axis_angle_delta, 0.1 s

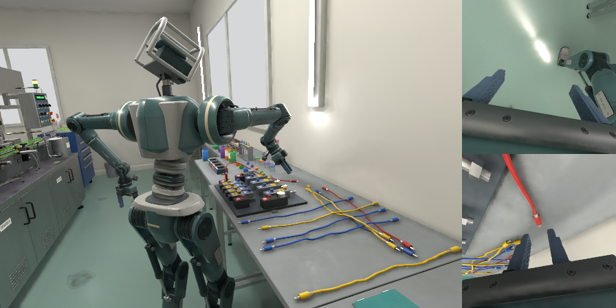R 565 -332 916, 5 -57 -82, 100 10 -1, 29. L 89 404 791, 0 -2 -100, 0 -100 2, 110. Base. Camera -743 -682 1332, 86 46 -22, 46 -88 -6

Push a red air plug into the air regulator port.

right position: 0.1 -1.7 -2.4; rotation: -0.96 -0.14 0.25 4.1
base: 0.0 0.0 0.0
